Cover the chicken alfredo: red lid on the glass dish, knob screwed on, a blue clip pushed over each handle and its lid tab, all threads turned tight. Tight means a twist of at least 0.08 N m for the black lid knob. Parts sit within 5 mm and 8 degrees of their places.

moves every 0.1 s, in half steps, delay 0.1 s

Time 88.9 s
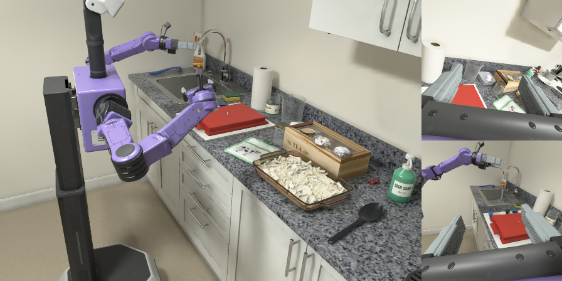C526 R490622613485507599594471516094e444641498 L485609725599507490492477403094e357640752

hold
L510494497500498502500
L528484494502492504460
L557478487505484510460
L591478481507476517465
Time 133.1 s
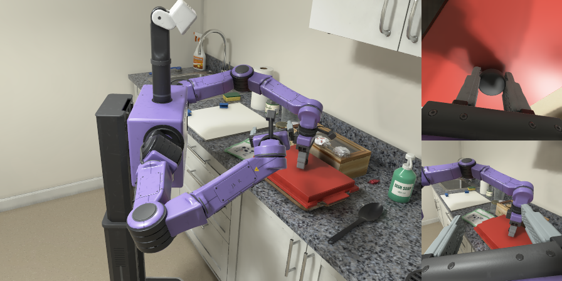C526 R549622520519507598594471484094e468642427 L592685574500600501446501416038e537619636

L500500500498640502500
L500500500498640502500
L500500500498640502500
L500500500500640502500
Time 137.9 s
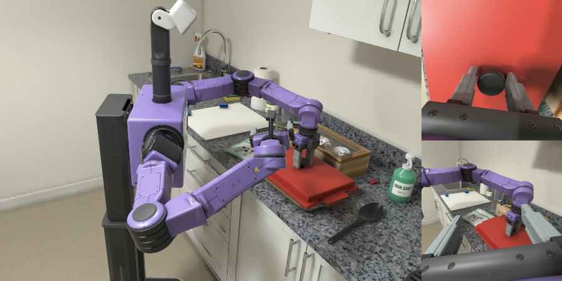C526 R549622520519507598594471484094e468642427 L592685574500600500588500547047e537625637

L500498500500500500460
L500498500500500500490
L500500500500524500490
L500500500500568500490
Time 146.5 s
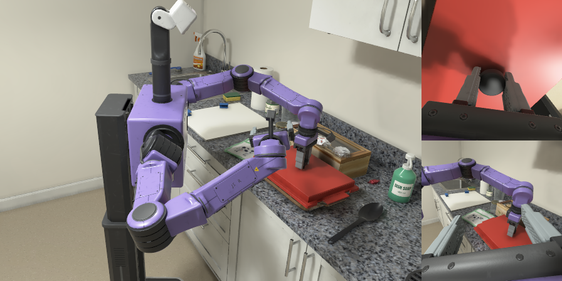C526 R549622520519507598594471484094e468642427 L592685574500600500427500432038e537619636

L500500500500638500500
L500500500500638500500
L500500500500628500500
L500500500500614500500
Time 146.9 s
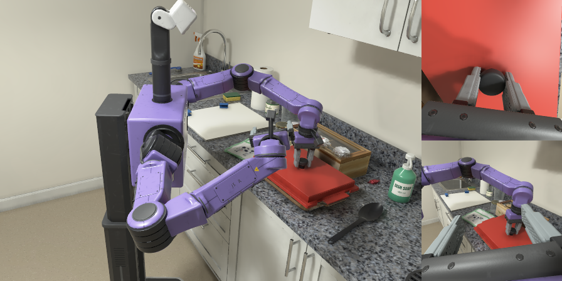C526 R549622520519507598594471484094e468642427 L592685574500600500400500505038e536618636

L500500500500590500500
L500500500500564500500
L500500500500540500500
hold
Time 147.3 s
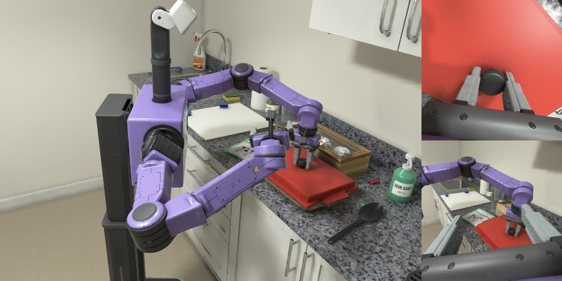C526 R549622520519507598594471484094e468642427 L592685574500600500419500559038e536618635

hold
hold
hold
L500500500500502500512
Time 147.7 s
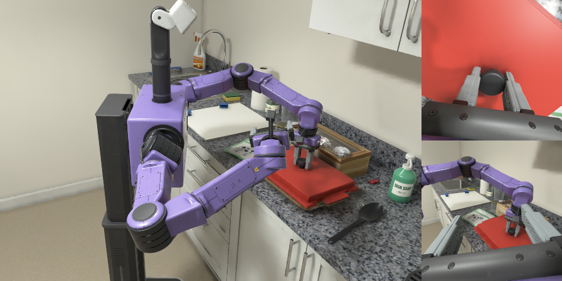C526 R549622520519507598594471484094e468642427 L592685574500600500424500565038e536618635

hold
hold
hold
L498492500
L498478500
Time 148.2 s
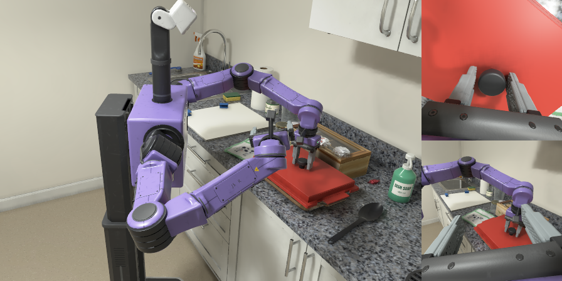C526 R549622520519507598594471484094e468642427 L592685574500600500425500566050e536618635

L500460500
L500446500
L500434500
L500422500
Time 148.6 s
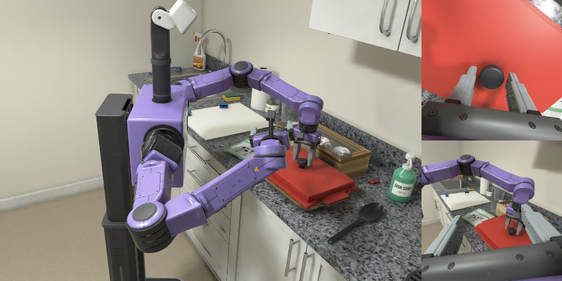C526 R549622520519507598594471484094e468642427 L592680574500600500425500566050e535615635

L500424500
L500434500
L500456500
hold
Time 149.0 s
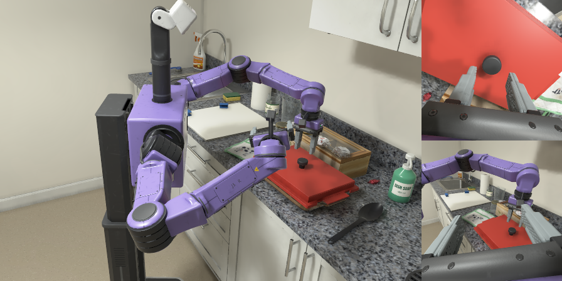C526 R549622520519507598594471484094e468642427 L592668574500600500425500566050e534609634

L500492500
hold
hold
B500500503
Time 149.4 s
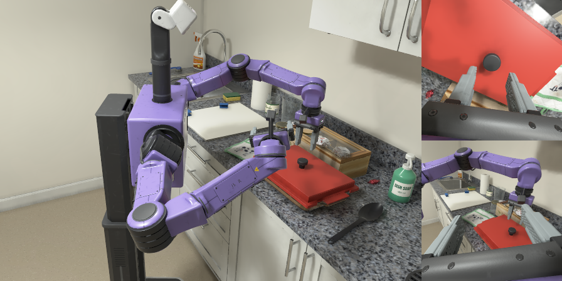C526 R549622520519507598594471484094e468642427 L592665574500600500425500566050e533608634

B500500513
B500500529
R500500504 L500500504 B500500545
B500500557
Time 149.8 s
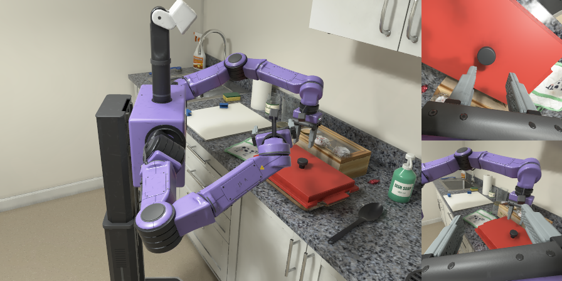C526 R551622525513507599595471489094e473642428 L591665581500600500421500562050e531608637

R501500508 L501500508 B500500566
L498500504500498500500 B500500573
B500500576
B500500576
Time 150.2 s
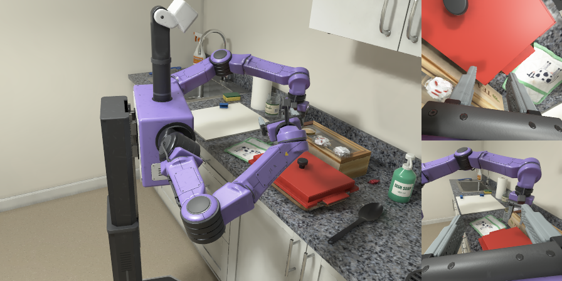C526 R556622547494507600595471508094e497641435 L585665609500600500411500545050e515608651

B500500572
B500500566
B500500556
B500500544
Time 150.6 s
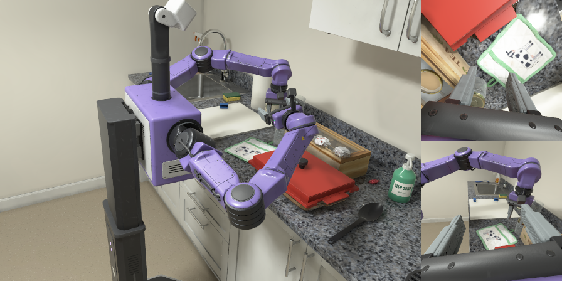C526 R557622569474507596592471527094e523641448 L572665635500600500403500526050e495608662

B500500529
R502500496 L502498496 B500500514
R502500494 L504498496500502500500
hold
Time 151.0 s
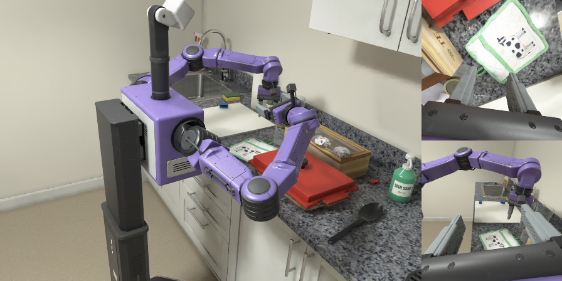C526 R556622576467507594590471534094e533641455 L566665644500600500402500519050e486608666

hold
hold
hold
hold
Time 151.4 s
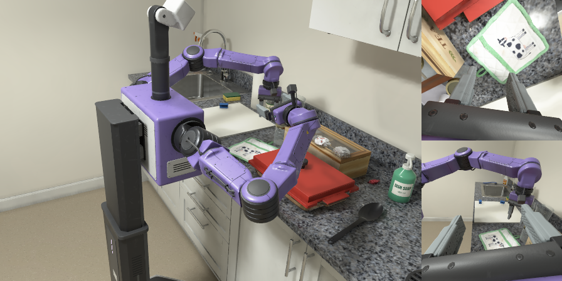C526 R556622576467507594590471533094e533642455 L567665644500600500402500519050e486608666

hold
L500500498
hold
hold
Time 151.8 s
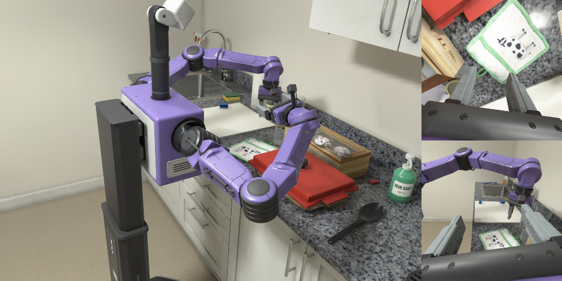C526 R556622576467507594590471533094e533642455 L567665644500600500402500519050e486608666

hold
L489488511500498500500
L474476522498494500525
L449464544496482500500
L429464562494470500500
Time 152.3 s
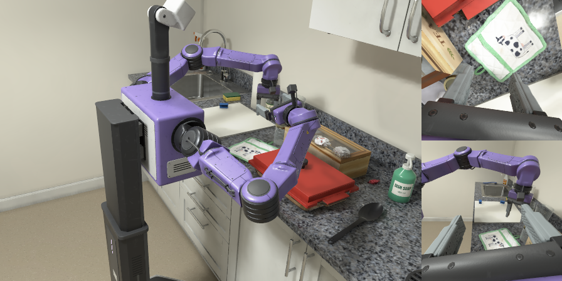C526 R556622576467507594590471533094e533642455 L565663646500600500402500517075e484607667

L418468573492460501500
L416478575492456501500
L419486571490454501500
L423490568490452501500
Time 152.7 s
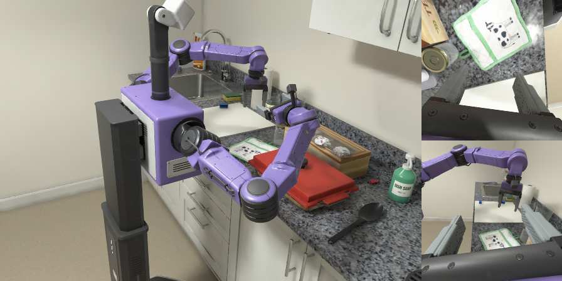C526 R556622576467507594590471534094e533642455 L551658657501600495400501495075e471605678

L425494566490452501500
L427494566492452499500
L427498566492452499500
L427498564492454497500
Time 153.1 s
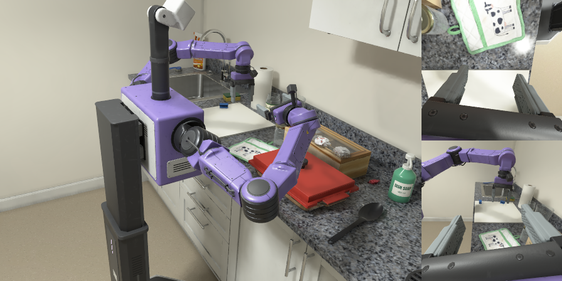C526 R556622576467507594590471533094e533642455 L538657670504599490406501465075e452607688

L429500564492454497500
L429502564492454497500
L431504566492452497500
L431506566492452497500
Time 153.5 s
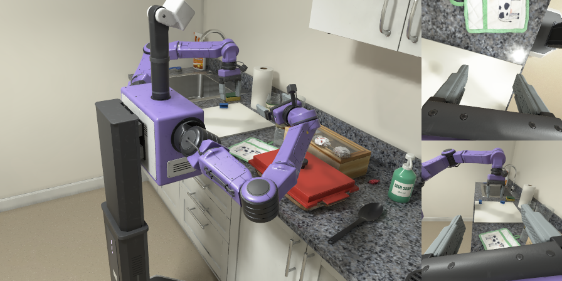C526 R556622576467507594590471533094e533642455 L527657679509599487418500443075e440611691

L431508566494452494500
L431510566494454494500
L431512564496454494500
L431512564496454494500
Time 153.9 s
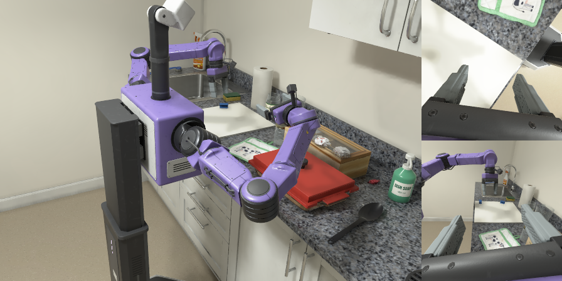C526 R556622576467507594590471534094e533642455 L515658690517598487436500423075e425617693

L431514566495452492500
L431516566495452492500
L431518568495452492500
L433522566497454492500
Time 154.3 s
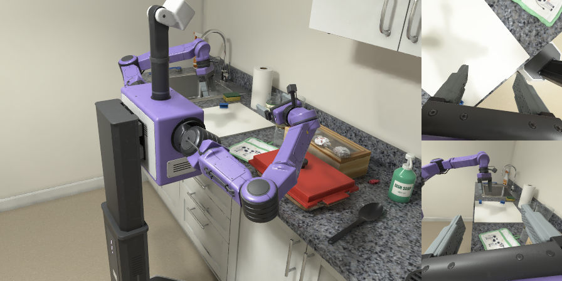C526 R556622576467507594590471534094e533642455 L504660701524596489460500408075e412627692

L433524568497454492500
L433526566499454492500
L433528566499452492500
L435532565499452492500
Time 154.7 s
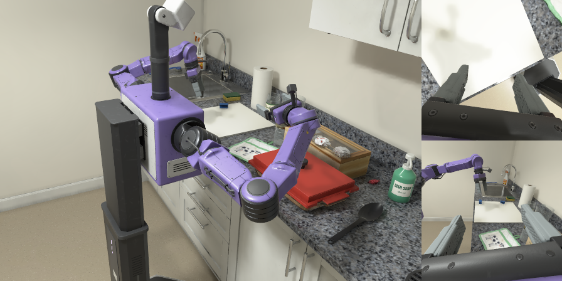C526 R556622576467507594590471534094e533642455 L492664712531595495486500401075e401637689

L435536565499452492500
L437540565501454492500
L437544563501454492500
L439550561503452492500
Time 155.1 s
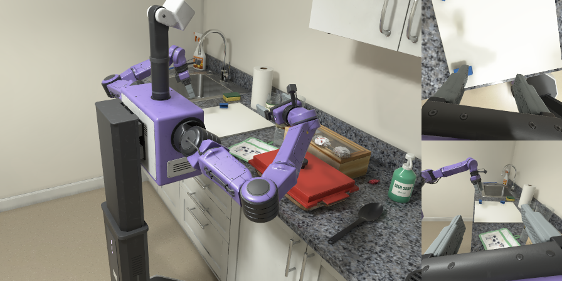C526 R556622576467507594590471534094e533642455 L481670724536593505514500401075e393647683

L442558557504454494500
L448564550504456494500e469538462
L459560539502466496500
L470552528502476496500
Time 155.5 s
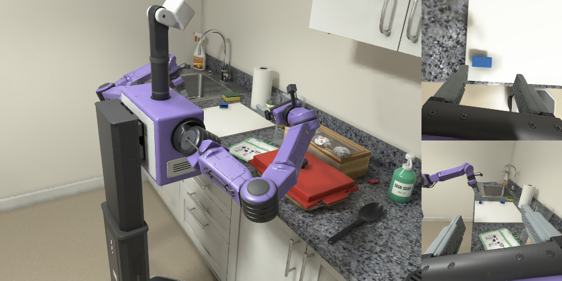C526 R556622576467507594590471533094e533642455 L472680733538591516539500408075e388655677

L483532517
hold
L498506502
hold
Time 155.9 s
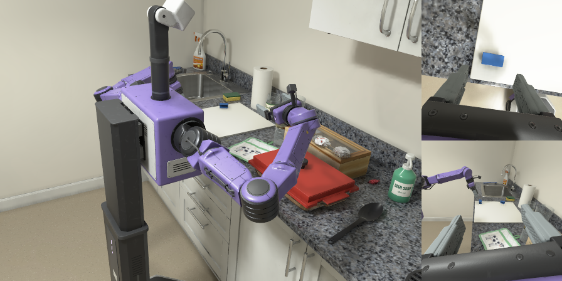C526 R556622576467507594590471533094e533642455 L469686736538591519546500411075e386658674

L500500500
hold
L500506500
L504522500500498500500
L508542501
